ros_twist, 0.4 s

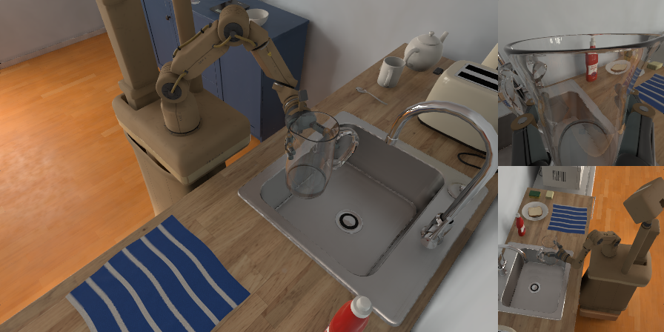R 466 113 194, 86 -49 -14, -50 -87 -1, 96, tips 0 -55 123, 10 54 124, -10 56 124. Camera 742 -354 724, -49 45 -75, 69 72 -1

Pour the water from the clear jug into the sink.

twist: {linear: {x: 0.008, y: 0.241, z: -0.007}, angular: {x: 0.32, y: -0.12, z: 0.76}}
gripper: {position: 0.081}
thumb: {thumb_x: 0.000, thumb_y: 0.000, thumb_z: 0.000}
index: {index_x: 0.000, index_y: 0.000, index_z: 0.000}
middle: {middle_x: 0.000, middle_y: 0.000, middle_z: 0.000}
